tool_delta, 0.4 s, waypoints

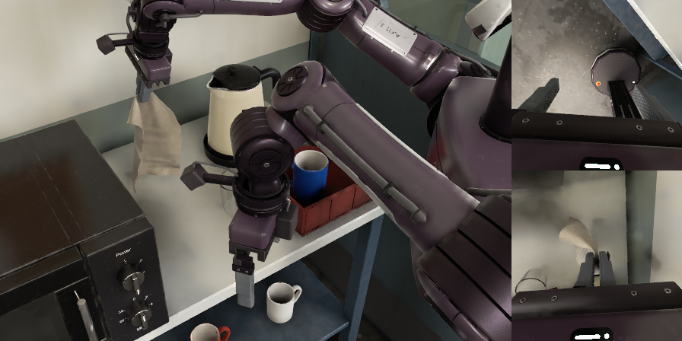R -233 595 964, -25 95 20, -50 -31 81, 7. L 10 574 486, 1 100 0, 32 0 95, 110. Camera 866, 0 64 77, 100 -1 0

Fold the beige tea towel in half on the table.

R500500500500500500498 L500500500
